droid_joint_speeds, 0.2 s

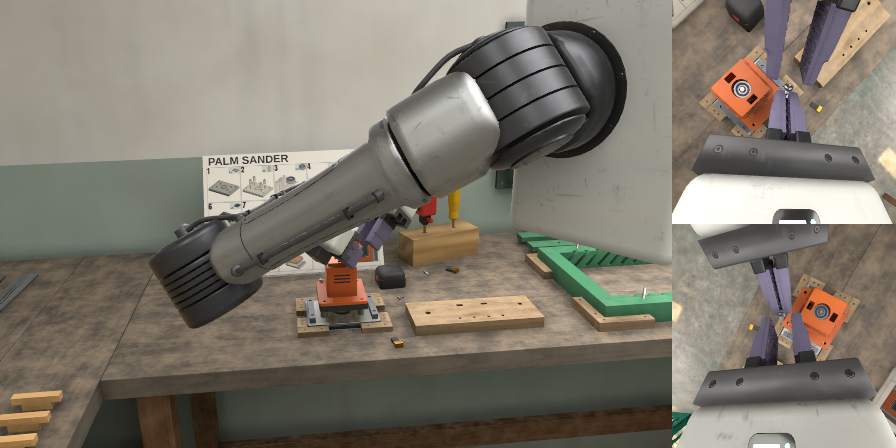R joints 77 36 -104 102 102 -31 -39, 486 -30 174, 1 71 -71, 100 -1 0, 20. L joints 52 33 -74 99 84 -51 -38, 485 17 153, 0 -70 -71, -100 1 -1, 2. Torso joints 485. Base. Camera -254 717 564, 70 -63 -32, -67 -74 -2

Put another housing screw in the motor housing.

[-0.01, -0.01, 0.00, -0.01, -0.01, 0.01, 0.00, 0.78, -0.02, 0.01, 0.02, -0.01, 0.04, 0.01, 0.00, 1.00, 0.000, 0.000, 0.000, 0.00]
